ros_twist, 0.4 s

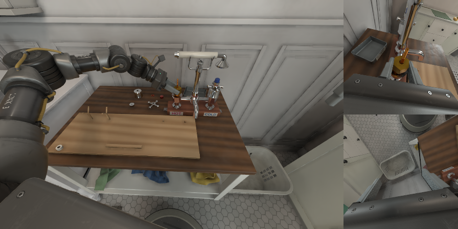R 471 -358 273, 0 0 -100, 0 100 0, 110. L 623 140 134, 18 -83 -53, -98 -21 0, 36. Base. Head 16 44. Camera 127 25 456, 69 20 -70, 28 -96 0

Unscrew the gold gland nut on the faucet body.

right_twist: {linear: {x: 0.000, y: 0.000, z: 0.000}, angular: {x: 0.00, y: 0.00, z: 0.00}}
right_gripper: {position: 0.110}
left_twist: {linear: {x: -0.005, y: -0.004, z: 0.001}, angular: {x: 0.01, y: 0.01, z: 1.77}}
left_gripper: {position: 0.021}
cmd_vel: {linear: {x: 0.000, y: 0.000}, angular: {z: -0.005}}
head: {pan: 0.00, tilt: 0.00}
